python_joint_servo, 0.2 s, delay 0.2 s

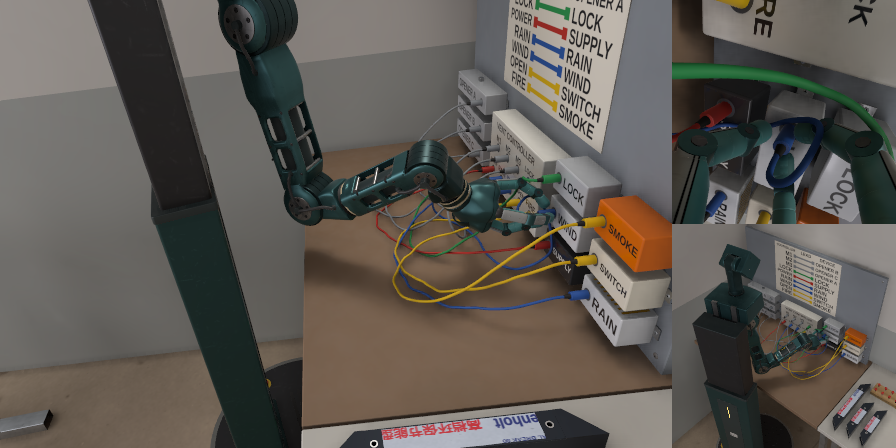R joints 47 3 118 25 -92 -10, 481 -263 129, 91 -32 -27, 15 -35 92, 23, tips 0 -21 152, 16 10 152, -17 10 152. Torso joints 677. Base. Camera -55 -872 605, 21 83 -52, 94 -31 -11
arm.servo_j([0.814, 0.046, 2.060, 0.437, -1.608, -0.181])
arm.gripper.move(0.023)
arm.move_thumb(0.000, -0.021, 0.152)
arm.move_index(0.016, 0.010, 0.152)
arm.move_middle(-0.017, 0.010, 0.152)
torso.move(0.677)
base.move(0.000, 0.000, 0.000)

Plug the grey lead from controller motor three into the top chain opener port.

arm.servo_j([0.821, 0.053, 2.058, 0.460, -1.624, -0.158])
arm.gripper.move(0.030)
arm.move_thumb(0.000, -0.022, 0.152)
arm.move_index(0.022, 0.013, 0.153)
arm.move_middle(-0.020, 0.012, 0.152)
